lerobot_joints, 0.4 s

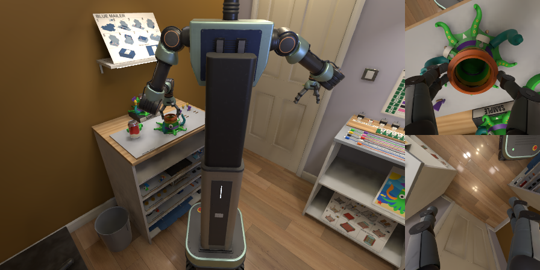R joints 6 59 78 58 -90 -100, 424 -591 1078, 0 0 -100, 0 100 0, 126, tips 0 -75 146, 12 74 147, -12 74 147. L joints -11 24 108 24 -94 -57, 363 341 967, 1 0 -100, -43 90 0, 84, tips 0 53 145, 12 -49 146, -12 -49 147. Torso joints 945. Base. Camera -896 74 1625, 84 3 -54, 4 -100 1
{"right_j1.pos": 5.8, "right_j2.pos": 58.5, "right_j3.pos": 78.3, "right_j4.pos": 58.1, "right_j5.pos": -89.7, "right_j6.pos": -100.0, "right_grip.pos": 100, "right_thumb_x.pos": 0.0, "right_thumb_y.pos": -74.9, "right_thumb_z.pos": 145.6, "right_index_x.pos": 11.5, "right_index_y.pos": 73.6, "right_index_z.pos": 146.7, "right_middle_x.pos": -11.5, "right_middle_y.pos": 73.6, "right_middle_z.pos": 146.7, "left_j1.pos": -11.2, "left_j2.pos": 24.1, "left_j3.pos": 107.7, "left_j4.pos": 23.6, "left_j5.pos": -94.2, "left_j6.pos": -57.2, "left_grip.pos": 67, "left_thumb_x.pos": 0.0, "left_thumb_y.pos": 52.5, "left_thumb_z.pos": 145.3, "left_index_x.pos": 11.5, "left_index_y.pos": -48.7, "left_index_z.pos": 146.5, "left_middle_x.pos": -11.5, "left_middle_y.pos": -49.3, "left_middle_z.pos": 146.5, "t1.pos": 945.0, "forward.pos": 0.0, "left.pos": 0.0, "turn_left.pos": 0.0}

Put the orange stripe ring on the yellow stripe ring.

{"right_j1.pos": 5.8, "right_j2.pos": 58.5, "right_j3.pos": 78.3, "right_j4.pos": 58.1, "right_j5.pos": -89.7, "right_j6.pos": -100.0, "right_grip.pos": 100, "right_thumb_x.pos": 0.0, "right_thumb_y.pos": -74.9, "right_thumb_z.pos": 145.6, "right_index_x.pos": 11.5, "right_index_y.pos": 73.6, "right_index_z.pos": 146.8, "right_middle_x.pos": -11.5, "right_middle_y.pos": 73.6, "right_middle_z.pos": 146.8, "left_j1.pos": -11.2, "left_j2.pos": 23.7, "left_j3.pos": 107.1, "left_j4.pos": 23.2, "left_j5.pos": -93.6, "left_j6.pos": -57.6, "left_grip.pos": 55, "left_thumb_x.pos": 0.0, "left_thumb_y.pos": 37.3, "left_thumb_z.pos": 145.2, "left_index_x.pos": 11.5, "left_index_y.pos": -37.4, "left_index_z.pos": 146.3, "left_middle_x.pos": -11.5, "left_middle_y.pos": -37.3, "left_middle_z.pos": 146.4, "t1.pos": 945.0, "forward.pos": 0.0, "left.pos": 0.0, "turn_left.pos": 0.0}
